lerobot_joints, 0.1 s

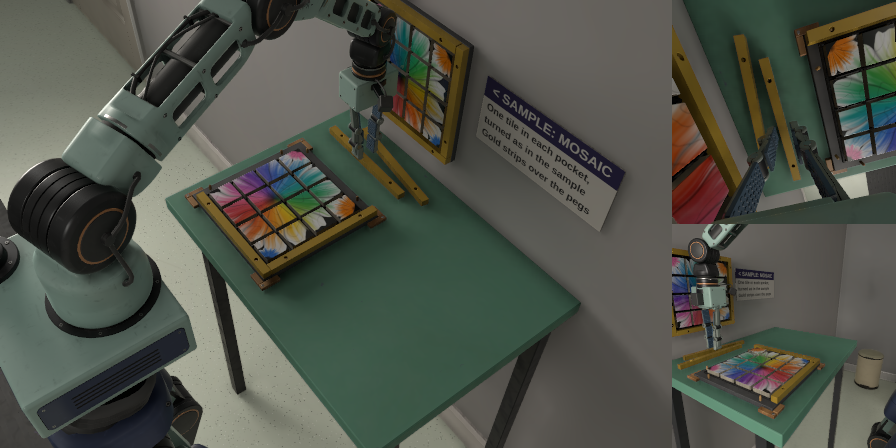R joints -17 65 2 65 -2 51 -69, 629 191 53, -1 0 -100, -100 3 1, 24. Torso joints 438. Base. Camera -58 -628 1035, 39 53 -75, 80 -60 0
{"j1.pos": -16.6, "j2.pos": 65.4, "j3.pos": 2.1, "j4.pos": 64.5, "j5.pos": -2.4, "j6.pos": 50.8, "j7.pos": -69.4, "grip.pos": 17, "t1.pos": 437.7, "forward.pos": 0.0, "left.pos": 0.0, "turn_left.pos": 0.0}

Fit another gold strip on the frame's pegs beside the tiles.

{"j1.pos": -16.8, "j2.pos": 65.7, "j3.pos": 1.7, "j4.pos": 64.3, "j5.pos": -2.1, "j6.pos": 50.1, "j7.pos": -69.5, "grip.pos": 17, "t1.pos": 437.5, "forward.pos": -0.2, "left.pos": -0.1, "turn_left.pos": 0.0}
